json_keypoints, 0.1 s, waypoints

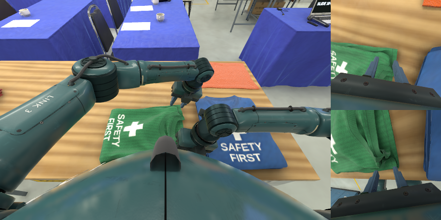R 272 -59 862, -1 32 -95, 0 -95 -32, 40. L 493 -53 862, 14 30 -94, -2 -95 -30, 39. Base. Head 0 52. Camera 105 0 1315, 62 0 -79, 0 -100 0
{"right": {"points": [273.3, -96.9, 975.6, 271.7, -30.5, 871.2, 271.7, -87.2, 852.3]}, "left": {"points": [476.9, -89.0, 975.4, 492.6, -81.4, 853.1, 494.0, -24.8, 871.2]}, "base": [0.0, 0.0, 0.000], "head": [0.001, 0.907]}

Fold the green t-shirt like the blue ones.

{"right": {"points": [278.0, -67.1, 996.0, 276.5, -15.3, 881.1, 276.9, -92.3, 872.5]}, "left": {"points": [487.6, -61.9, 995.6, 492.7, -87.4, 872.1, 494.6, -9.7, 880.9]}, "base": [0.0, -0.7, 0.000], "head": [0.018, 0.905]}
